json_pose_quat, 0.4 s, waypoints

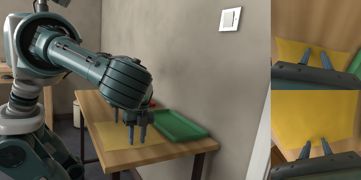R 338 -260 21, 0 -1 -100, 100 -5 0, 36. L 349 -49 16, 0 1 -100, 100 -4 0, 36. Base. Camera 54 -825 376, 41 88 -24, 91 -40 7
{"right": {"position": [0.338, -0.260, 0.021], "rotation": [0.005, 0.723, 0.691, -0.004], "gripper": 0.036}, "left": {"position": [0.349, -0.049, 0.016], "rotation": [0.005, -0.721, -0.693, -0.005], "gripper": 0.036}, "base": [0.000, 0.000, 0.000]}

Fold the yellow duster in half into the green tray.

{"right": {"position": [0.337, -0.261, 0.012]}, "left": {"position": [0.344, -0.050, 0.007]}}
